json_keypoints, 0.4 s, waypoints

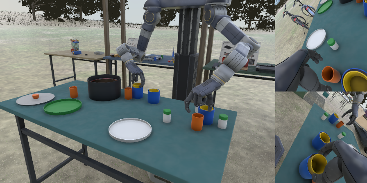R 377 -151 88, 1 1 -100, 23 97 1, 53, tips 15 11 125, 24 79 126, 6 80 125, -10 43 56, -22 41 51. L 586 282 97, 0 0 -100, -53 85 0, 75, tips 15 -1 125, 24 -92 125, 6 -92 125, -10 -40 65, -22 -39 60. Base. Camera 1354 437 426, -81 -49 -32, -52 86 0
{"right": {"points": [376.6, -152.1, 207.8, 368.9, -187.0, 87.6, 385.8, -115.8, 88.1], "thumb": [15.3, 11.4, 124.7], "index": [24.0, 79.3, 125.6], "middle": [6.3, 79.8, 125.2], "ring": [-9.9, 43.1, 55.8], "little": [-21.7, 41.5, 50.8]}, "left": {"points": [586.1, 281.2, 217.3, 560.8, 322.0, 97.4, 611.6, 241.3, 97.2], "thumb": [14.7, -1.3, 124.6], "index": [23.6, -91.6, 125.3], "middle": [6.0, -91.7, 125.0], "ring": [-9.5, -40.4, 65.5], "little": [-21.5, -39.3, 59.5]}, "base": [0.0, 0.0, 0.000]}

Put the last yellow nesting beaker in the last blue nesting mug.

{"right": {"points": [376.9, -152.7, 207.8, 368.2, -190.9, 87.6, 386.6, -113.4, 88.0], "thumb": [15.2, 7.2, 124.8], "index": [24.3, 83.1, 125.7], "middle": [6.3, 83.6, 125.5], "ring": [-10.0, 43.3, 55.6], "little": [-21.3, 41.5, 50.7]}, "left": {"points": [583.5, 283.0, 187.3, 567.4, 308.1, 67.2, 599.2, 256.5, 67.5], "thumb": [14.8, -19.1, 124.7], "index": [23.6, -70.4, 125.3], "middle": [5.9, -70.6, 125.1], "ring": [-9.6, -40.6, 64.9], "little": [-21.4, -39.3, 58.9]}, "base": [0.0, 0.1, 0.000]}
